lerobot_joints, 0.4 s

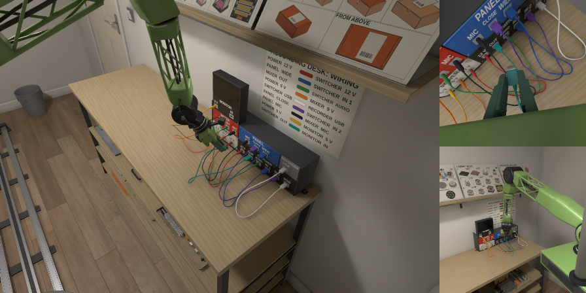R joints -14 65 106 39 -27 -11, 932 148 957, 55 -16 -82, -27 -96 1, 20. Torso joints 971. Base. Camera 579 -613 1676, 31 70 -65, 92 -40 1
{"j1.pos": -14.2, "j2.pos": 64.9, "j3.pos": 106.1, "j4.pos": 38.8, "j5.pos": -27.5, "j6.pos": -10.6, "grip.pos": 19, "t1.pos": 971.1, "forward.pos": 0.0, "left.pos": 0.0, "turn_left.pos": 0.0}

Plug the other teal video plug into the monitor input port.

{"j1.pos": -15.6, "j2.pos": 64.3, "j3.pos": 102.3, "j4.pos": 22.1, "j5.pos": -22.3, "j6.pos": -9.1, "grip.pos": 0, "t1.pos": 971.1, "forward.pos": -0.1, "left.pos": 0.1, "turn_left.pos": 0.0}
